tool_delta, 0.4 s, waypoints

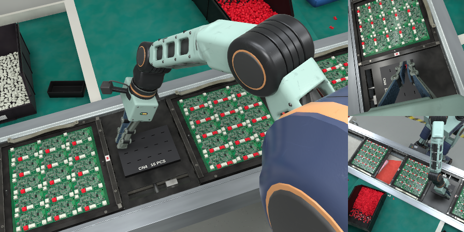R -185 831 586, -40 91 -13, -31 0 95, 8. Base. Camera 898, -4 78 62, 100 6 0

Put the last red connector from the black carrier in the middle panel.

R368522423500504499498
